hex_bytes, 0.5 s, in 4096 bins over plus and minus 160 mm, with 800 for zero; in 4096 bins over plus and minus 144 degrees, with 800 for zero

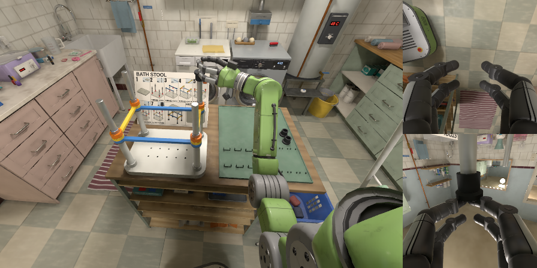R 1 260 607, -82 -9 56, -57 1 -82, 0, tips 17 -12 145, 18 5 143, -18 14 146, -18 -14 147. L -599 652 -87, 0 100 0, -100 0 2, 34, tips 18 25 146, 18 -25 146, -18 -25 147, -18 25 147. Base. Head -13 46. Camera 673, 0 72 70, 100 0 0

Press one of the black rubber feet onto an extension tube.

7567FF80D800800800C3A8087E480A80088A819800800800800800800802801805800800800B9B800800800800800800800800800800800800800800800800800
